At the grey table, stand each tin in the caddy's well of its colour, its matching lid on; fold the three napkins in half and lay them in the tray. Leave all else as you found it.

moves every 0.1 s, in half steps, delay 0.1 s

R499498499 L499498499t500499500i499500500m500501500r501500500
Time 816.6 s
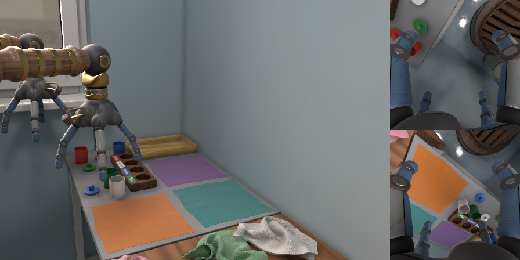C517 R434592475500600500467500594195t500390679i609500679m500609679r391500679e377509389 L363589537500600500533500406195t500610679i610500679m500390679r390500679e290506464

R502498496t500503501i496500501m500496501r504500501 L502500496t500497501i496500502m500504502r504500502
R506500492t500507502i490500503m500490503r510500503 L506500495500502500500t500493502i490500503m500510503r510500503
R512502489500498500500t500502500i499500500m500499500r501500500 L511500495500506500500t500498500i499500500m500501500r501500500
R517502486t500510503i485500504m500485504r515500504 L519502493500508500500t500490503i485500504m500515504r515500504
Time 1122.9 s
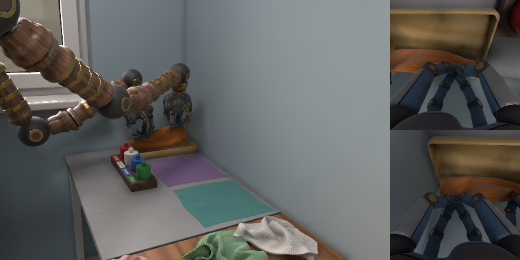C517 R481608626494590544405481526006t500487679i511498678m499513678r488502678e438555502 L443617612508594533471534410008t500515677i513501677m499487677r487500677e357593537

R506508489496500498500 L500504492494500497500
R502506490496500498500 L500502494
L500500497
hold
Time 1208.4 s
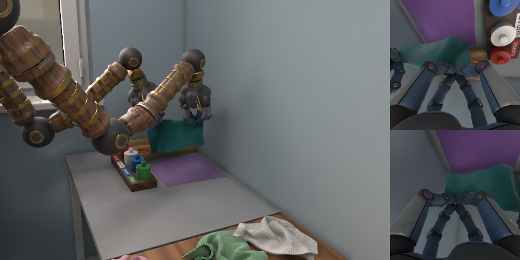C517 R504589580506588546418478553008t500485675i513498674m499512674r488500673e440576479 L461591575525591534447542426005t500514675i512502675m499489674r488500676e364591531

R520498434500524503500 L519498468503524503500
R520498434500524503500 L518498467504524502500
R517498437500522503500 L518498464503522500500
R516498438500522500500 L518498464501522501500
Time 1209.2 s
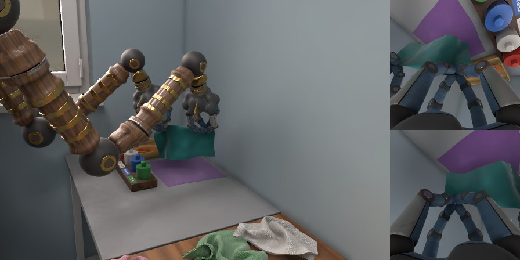C517 R513589551519588543442474577008t500485675i513498674m499512674r488500673e435586465 L471591559532590529424543451006t500514675i512502675m499489674r488500676e365591529

R506502431501522504500 L515500461503520503500
R506502431501522504500 L514502459504522502500
R503500431501520501500 L513502458504522502500
R502500429501520501500 L513502458506520503500
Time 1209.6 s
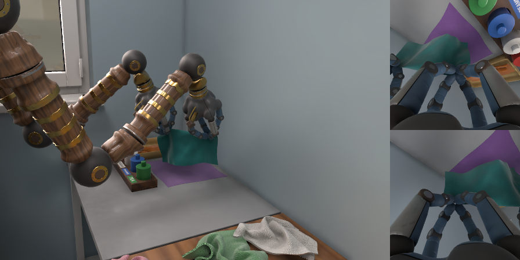C517 R515590535524588541456472585008t500485675i513498674m499512674r488500673e432590458 L475592550535590526416543466006t500514675i512502675m498489674r488500676e366591528

R499502429500520503500 L514502459506520503500
R498504431503520503500 L512502461504520502500
R496504432503522503500 L511504459504520502500
R494502432501520501500 L510504458504520502500
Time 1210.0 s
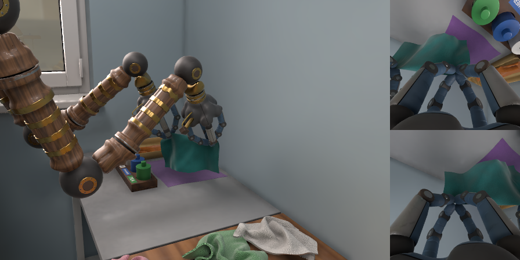C517 R515591517529588538473469591008t500485675i513498674m499512674r488500673e426595448 L479593540537590524411541483006t500514675i512502675m498489674r488500676e368590526

R491502435501520501500 L510502461504520502500
R489502436503520503500 L510502461506520500500
R489502436501518501500 L508504462506518500500
R486504436501518501500 L507504461506518500500
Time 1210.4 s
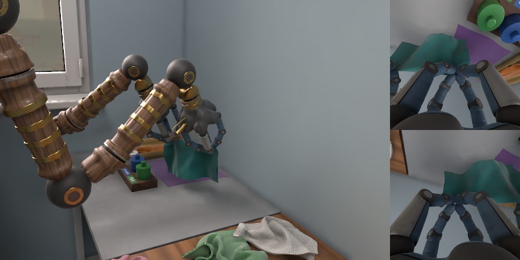C517 R514591503534587535487467594008t500485675i513498674m499512674r488500673e421598440 L481594531539589522409541498006t500514675i512502675m499489674r488500676e368590524

R482504437503518500500 L504502458507518499500
R478502436504518499500 L500502456509518497500
R474502434506520500500 L496504452509518497500
R479502448503516500500 L494504462507514499500
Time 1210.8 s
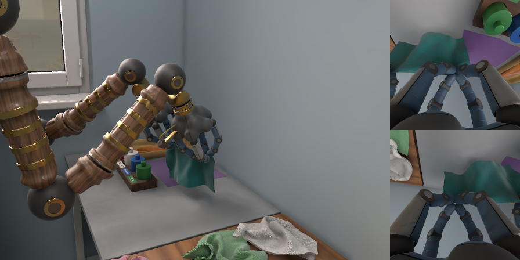C517 R509592488539586533501463593008t500485675i513498674m499512674r488500673e412601430 L482595520543587522410541514006t500514675i512502675m499489674r488500676e367591522

R489500477500506500500 L495500483
hold
hold
R499498501
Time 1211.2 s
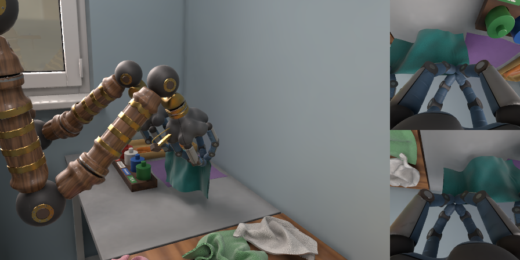C517 R509593485539586532504463593008t500485675i513498674m499512674r488500673e411602428 L482595518544587522410541517006t500514675i512502675m499489674r488500676e366592521

L497498500
hold
hold
L496498501
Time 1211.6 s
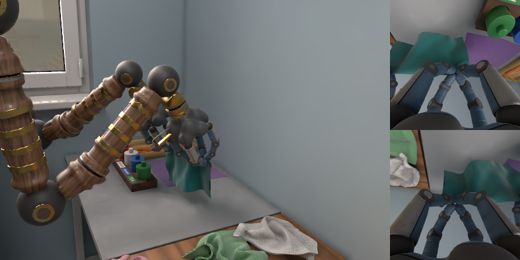C517 R509593485539586532504463593008t500485675i513498674m499512674r488500673e411602429 L482595518544587522410541517006t500514675i512502675m499489674r488500676e366592521

hold
hold
hold
R482502473501508499500 L492502477504506499500
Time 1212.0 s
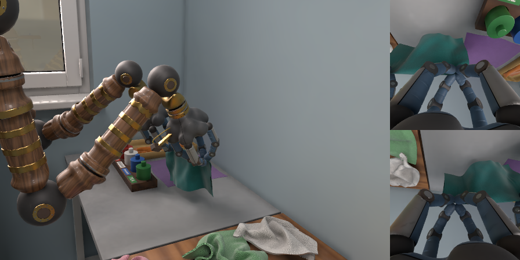C517 R509593485539586532504463593008t500485675i513498674m499512674r488500673e411602429 L482595518544587522410541517006t500514675i512502675m499489674r488500676e366592521

R469504444504516499500 L487504457509514497500
R461504435504516499500 L480506450509516497500
R459506442504514499500 L477508453507514499500
R455512449501514499500 L473514460506512500500
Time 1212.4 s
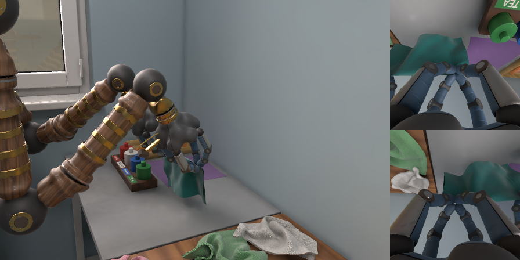C517 R501594472544585530514460591008t500485675i513498674m499512674r488500673e399603417 L479597508547585523413541529006t500514675i512502675m499489674r488500676e362594518

R453518456499512501500 L470520465504510502500
R466524469497508506500e467496459 L477526475501508504500
R483530485495504510500 L490532487497504508500
R514534506494502514500 L517532506492502515500
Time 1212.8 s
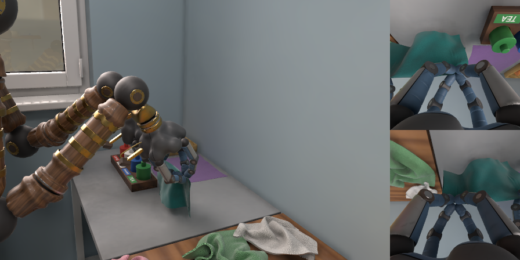C517 R494600465543587526521463590008t500485675i513498674m499512674r488500673e391602408 L474603502546587521414537534006t500514675i512502675m499489674r488500676e358596516

R540532522490500518500 L540528522490502518500
R553530530488500519500 L551526531488500519500
R554528531490500518500 L553524530490500518500
R552526528492500515500 L552520528490502515500
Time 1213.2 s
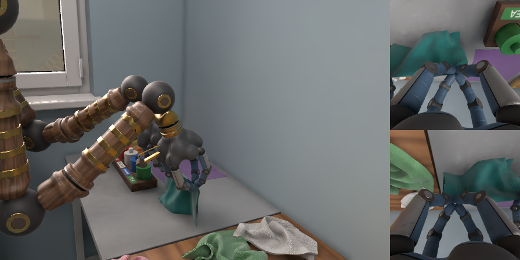C517 R505608470530594519526473593008t500485675i513498674m499512674r488500673e406602423 L485610508532594514409527532006t500514675i512502675m499489674r488500676e371589521

R550526527492500515500 L550520527491502514500
R550528527490500515500 L550524530491500514500
R550532527490500515500 L552528528490500515500
R550534527492500515500 L549530528491500514500
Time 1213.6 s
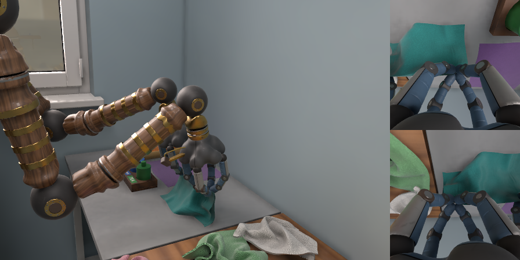C517 R516615476517598513529483594008t500485675i513498674m499512674r488500673e420599436 L497616514520598507406517531006t500514675i512502675m499489674r488500676e384580524

R549534526494500514500 L547530527493500513500
R546536525494500511500 L547530527493500513500
R546536525493500510500 L546530525494500511500
R545532524494500508500 L545528524494500508500
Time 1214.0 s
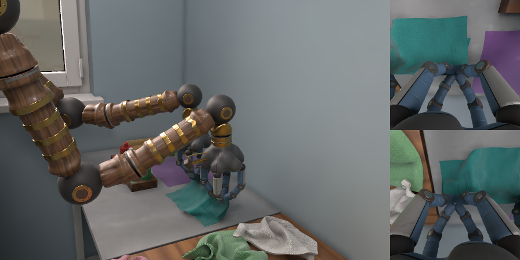C517 R528624482506600507530491595008t500485675i513498674m499512674r488500673e432594446 L508624520509600501405508530006t500514675i512502675m499489674r488500676e398569526

R542526524496500507500 L543524525496502507500
R533516518497500503500 L533518521497500503500
R521508513499500501500 L521510513499500501500
R508502506 L508502506
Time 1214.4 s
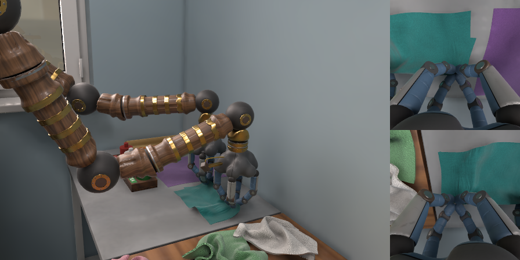C517 R535629486501600505530495595008t500485675i513498674m499512674r488500673e440589451 L516629524504600498405504530005t500514675i512502675m499489674r488500676e408557526

hold
hold
hold
hold
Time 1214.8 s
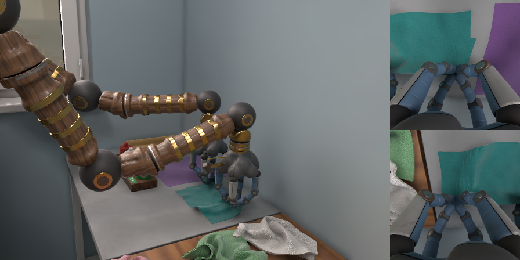C517 R536629486502600505530495595008t500485675i513498674m499512674r488500673e440589451 L516629524505600499405505530005t500514675i512502675m499489674r488500676e408557526

hold
R497498503
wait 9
Lt500501500i498498498m501501499r502500498
Lt500507503i507498502m501493503r493500502
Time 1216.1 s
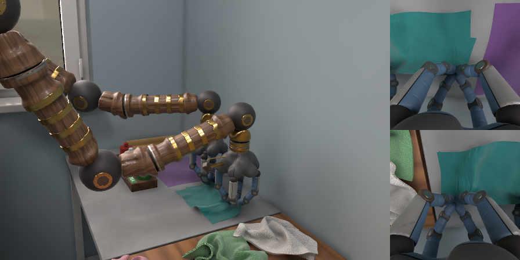C517 R536629486502600505530495595008t500485675i513498674m499512674r488500673e440589451 L516629524505600499405505530005t500514675i512502675m499489674r488500676e408557526

Lt500510503i512498503m501487504r488500503
Lt500509503i512499504m501488504r488499503
hold
Li503500501r497500501
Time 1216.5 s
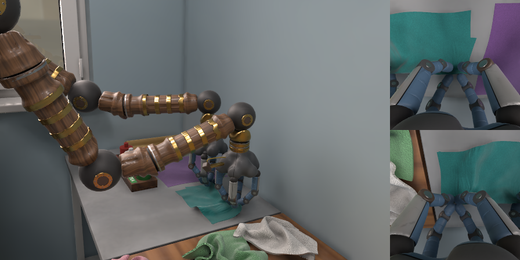C517 R536629486502600505530495595008t500485675i513498674m499512674r488500673e440589451 L516629524505600499405505530027t500524678i523500678m500477678r477500678e408557526

L497496500
L497494500t500502500i502500500m500498500r498500500
L496488498r498500500
L494484500t500503500i503500500m500497500r497500500
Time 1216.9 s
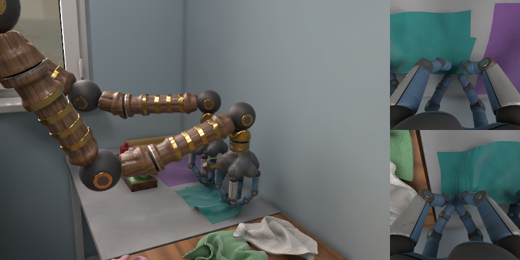C517 R536629486502600505530495595008t500485675i513498674m499512674r488500673e440589451 L516628524505600499405505530031t500526679i525500679m500475679r475500679e408557526

L496476501t500503500i503500500m500497500r497500500
L496468504500500497500t500503500i503500500m500497500r497500500
L493460507t500505500i506500500m500495500r494500500
L488458511501500499500t500503500i503500500m500497500r497500500
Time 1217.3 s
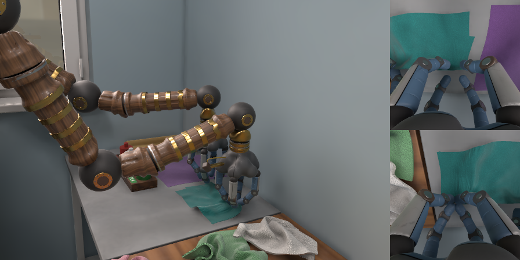C517 R536629486502600505530495595008t500485675i513498674m499512674r488500673e440589451 L516623525506600499405506530038t500529679i529500679m500471679r471500679e406558528

L487464521503500497500t500506500i507500500m500493500r493500500
L479476531t500503500i503500500m500497500r497500500
L472482540503500500500t500507500i507500500m500493500r493500500
L469482549t500503500i503500500m500497500r497500500
